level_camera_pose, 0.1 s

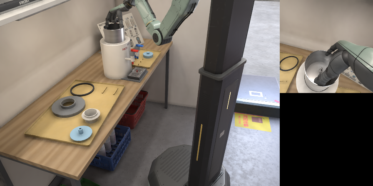R -199 530 1639, -22 94 -26, -85 -6 52, 70, tips 26 -10 148, 26 106 151, 8 52 90, -13 48 80. Base. Camera 1683, -2 55 83, 100 4 0
R450632660478594474415494552070t500500500i500500500m500500500r500500500 B500500500

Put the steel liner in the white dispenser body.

R450634660477594474415494552097t500481493i501517497
